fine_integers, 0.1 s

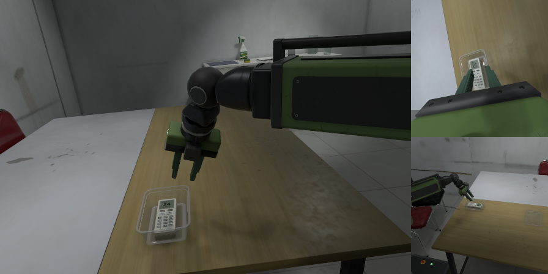R 548 -418 142, 26 -41 -88, -96 0 -28, 34. Camera 517 174 459, -5 -93 -36, -99 8 -8
54818,-41801,14217,20222,-21553,7481,3392

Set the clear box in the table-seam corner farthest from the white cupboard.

done
